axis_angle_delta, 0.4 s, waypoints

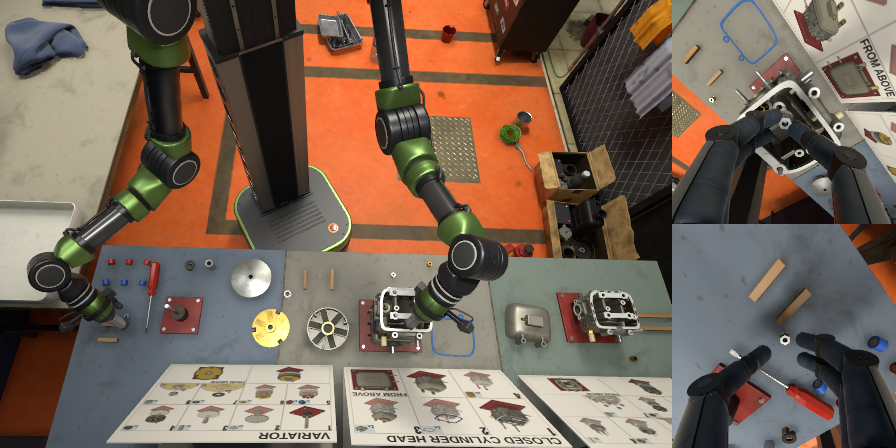R 324 -618 50, 0 0 -100, -94 -33 0, 25, tips 0 -22 145, 12 20 147, -12 20 147. L 702 16 250, 0 1 -100, 27 -96 -1, 9, tips 0 12 146, 12 -10 148, -12 -18 147. Base. Camera 740 -253 1080, -34 23 -91, 48 88 4

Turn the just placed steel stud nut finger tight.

right position: 0.0 0.1 0.0; rotation: -0.71 -0.70 -0.03 0.1; gripper: 2.6; thumb: 0.0 0.0 0.1; index: 0.0 0.0 0.0; middle: 0.0 0.0 0.0
left position: 0.0 0.1 -0.1; rotation: -0.56 0.35 0.75 0.1; gripper: 2.2; thumb: 0.0 0.8 -0.1; index: 0.0 -0.9 -0.1; middle: 0.0 -0.5 0.0
base: 0.0 0.0 0.0
